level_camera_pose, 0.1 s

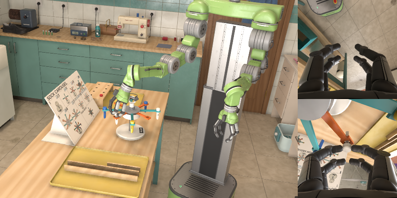R -138 777 1436, -40 91 -11, 33 3 -94, 17, tips 18 -17 131, 18 16 130, -18 11 129, -18 -12 129. L 438 807 1323, 0 100 0, 69 0 -72, 35, tips 18 26 147, 18 -25 147, -18 -26 147, -18 26 147. Base. Camera 1809, 3 43 90, 100 -7 0
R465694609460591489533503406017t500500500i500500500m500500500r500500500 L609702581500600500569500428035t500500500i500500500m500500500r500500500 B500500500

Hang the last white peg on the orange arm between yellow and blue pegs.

R466697609461591489533503406001t500503499i500495498
